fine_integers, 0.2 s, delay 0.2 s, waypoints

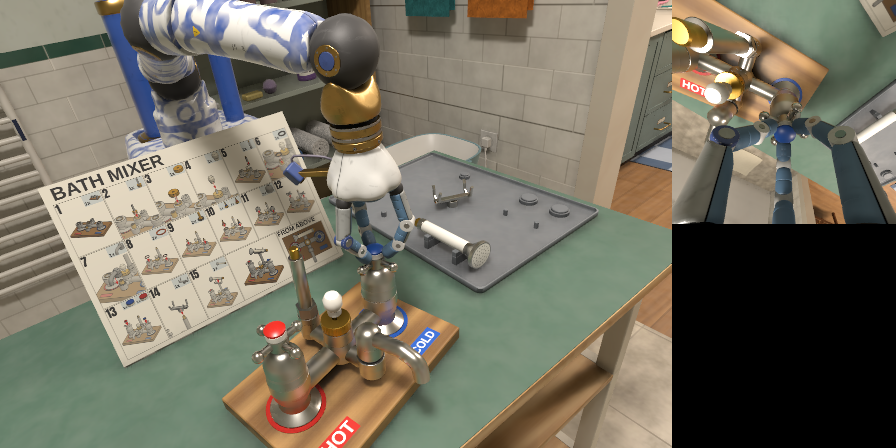R 681 36 162, 3 2 -100, -18 98 2, 20, tips 0 -17 146, 16 10 146, -16 9 146. Base. Camera 1070 -241 498, -74 43 -52, 56 81 -13
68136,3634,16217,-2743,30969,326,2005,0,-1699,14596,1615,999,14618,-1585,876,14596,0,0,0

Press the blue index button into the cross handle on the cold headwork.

68172,3779,16297,-2589,31047,210,544,0,-1101,14341,836,635,14314,-753,438,14250,-8,-23,-1
